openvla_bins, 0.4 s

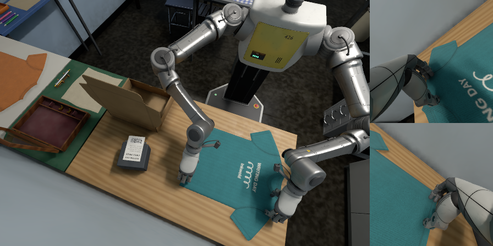R 23 220 775, -2 44 90, -37 83 -42, 56, tips 13 15 134, 25 87 135, 6 87 135, -11 87 131. L 368 347 721, -1 44 90, 37 -83 41, 56, tips 13 -15 134, 25 -86 135, 6 -87 135, -11 -88 131. Base. Camera 812, 1 -43 -90

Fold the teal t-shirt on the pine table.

128 130 131 128 128 128 136 128 128 128 128 128 128 128 128 128 128 127 128 128 128 127 127 128 128 138 128 128 128 129 128 128 128 128 128 128 129 128 128 128 128
